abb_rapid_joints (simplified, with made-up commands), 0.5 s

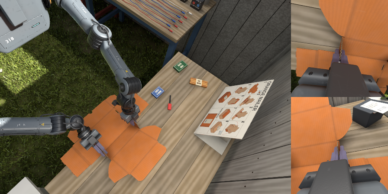R joints 70 30 -103 83 -4 -53 105, 704 -134 56, 88 -2 -48, -3 -100 0, 6. L joints 76 -1 -69 24 -68 -29 102, 708 85 56, 27 -1 -96, -3 -100 0, 6. Torso joints 365. Base. Camera 893 -192 1025, -21 41 -89, 77 63 10
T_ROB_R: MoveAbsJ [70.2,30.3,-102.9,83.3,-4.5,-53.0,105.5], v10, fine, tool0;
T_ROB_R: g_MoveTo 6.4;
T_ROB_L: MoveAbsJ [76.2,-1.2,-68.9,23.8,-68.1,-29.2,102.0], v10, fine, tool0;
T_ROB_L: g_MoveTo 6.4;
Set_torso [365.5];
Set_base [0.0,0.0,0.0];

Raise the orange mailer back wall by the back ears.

T_ROB_R: MoveAbsJ [70.4,30.2,-103.6,83.3,-3.5,-53.1,105.2], v10, fine, tool0;
T_ROB_R: g_MoveTo 31.1;
T_ROB_L: MoveAbsJ [76.1,-1.0,-68.9,24.2,-68.0,-29.2,102.3], v10, fine, tool0;
T_ROB_L: g_MoveTo 0.0;
Set_base [0.1,0.0,0.0];
